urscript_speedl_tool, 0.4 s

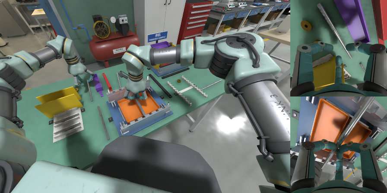R -45 430 372, -5 99 10, 90 0 44, 7, tips 0 -16 132, 6 7 129, -6 7 129. L -392 465 525, 0 100 -1, 89 0 45, 34, tips 0 28 133, 21 -12 133, -20 -12 133. Base. Camera 1334, 0 75 66, 100 0 0

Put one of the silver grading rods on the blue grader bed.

speedl(in_tool([0.001, -0.008, 0.012, 0.00, 0.01, -0.04]), a=5) # right
rq_move(255) # right
set_thumb([0.000, 0.000, 0.000]) # right
set_index([0.000, 0.000, 0.000]) # right
set_middle([0.000, 0.000, 0.000]) # right
speedl(in_tool([0.001, 0.002, 0.076, -0.01, 0.00, 0.00]), a=5) # left
rq_move(206) # left
set_thumb([0.000, 0.001, 0.002]) # left
set_index([-0.008, 0.003, -0.004]) # left
set_middle([0.008, 0.003, -0.004]) # left
set_base([0.000, 0.000, 0.000])
